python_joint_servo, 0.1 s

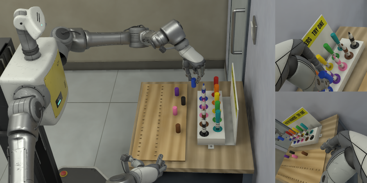R joints 11 72 -5 92 -51 67 -154, 521 -346 177, -27 91 -32, 93 16 -34, 104, tips 9 -10 133, 25 112 135, 6 113 135, -11 113 131. L joints 64 39 -38 106 58 -88 35, 696 90 187, 0 0 -100, -86 50 0, 7, tips 16 -34 135, 16 -67 136, 7 -47 78, -10 -43 69. Torso joints 659. Base. Camera 708 -1314 1269, -14 77 -63, 99 10 -10
right.servo_j([0.196, 1.250, -0.087, 1.610, -0.890, 1.178, -2.690])
right.gripper.move(0.104)
right.move_thumb(0.009, -0.010, 0.133)
right.move_index(0.025, 0.112, 0.135)
right.move_middle(0.006, 0.113, 0.135)
right.move_ring(-0.011, 0.113, 0.131)
left.servo_j([1.122, 0.685, -0.660, 1.857, 1.004, -1.542, 0.606])
left.gripper.move(0.007)
left.move_thumb(0.016, -0.034, 0.135)
left.move_index(0.016, -0.067, 0.136)
left.move_middle(0.007, -0.047, 0.078)
left.move_ring(-0.010, -0.043, 0.069)
torso.move(0.659)
base.move(0.000, 0.000, 0.000)

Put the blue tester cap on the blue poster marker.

right.move_middle(0.007, 0.113, 0.135)
left.servo_j([1.134, 0.712, -0.639, 1.739, 1.039, -1.490, 0.490])
left.gripper.move(0.000)
left.move_thumb(0.016, -0.036, 0.134)
left.move_index(0.017, -0.064, 0.136)
